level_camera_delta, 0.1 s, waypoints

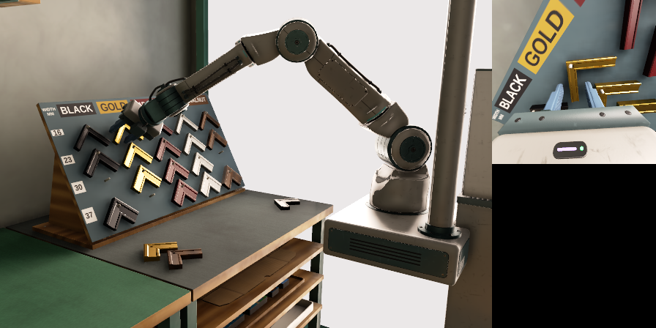R -356 190 1328, -74 47 48, 66 63 41, 42. Camera 449, 0 20 98, 100 -1 0

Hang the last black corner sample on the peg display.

R516490490501499500500
